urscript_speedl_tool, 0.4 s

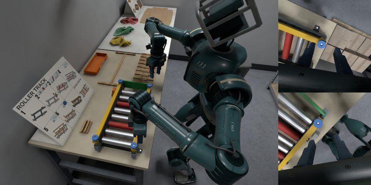R 91 632 796, 0 100 0, 73 0 68, 43. L 3 634 393, 0 100 0, -3 0 -100, 44. Base. Camera 843, 0 70 71, 100 0 0

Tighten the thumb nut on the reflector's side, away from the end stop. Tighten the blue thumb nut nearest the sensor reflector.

halt
